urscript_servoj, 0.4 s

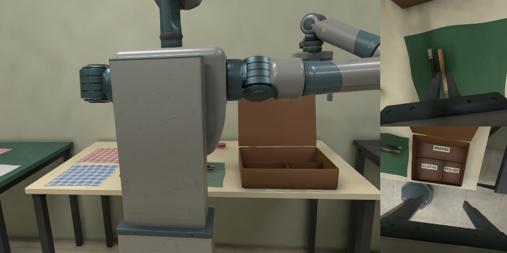R joints 55 88 -19 134 -65 116 -129, 325 -457 378, 0 0 -100, 0 -100 0, 128. L joints 83 14 -112 103 -112 69 7, 542 0 19, 14 0 -99, -99 -1 -14, 18. Torso joints 756. Base. Camera -786 -164 535, 96 14 -23, 13 -99 -4
servoj([0.9528, 1.5288, -0.3388, 2.3346, -1.1368, 2.0185, -2.2520]) # right
rq_move(0) # right
servoj([1.4448, 0.2449, -1.9567, 1.8025, -1.9505, 1.2104, 0.1175]) # left
rq_move(219) # left
set_torso([0.756])
set_base([0.000, 0.000, 0.0000])

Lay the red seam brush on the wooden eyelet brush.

servoj([0.9491, 1.5335, -0.3402, 2.3366, -1.1386, 2.0121, -2.2550]) # right
servoj([1.4944, 0.2554, -1.9484, 1.8453, -1.9089, 1.2246, 0.1205]) # left
set_torso([0.757])
set_base([0.000, 0.000, -0.0004])
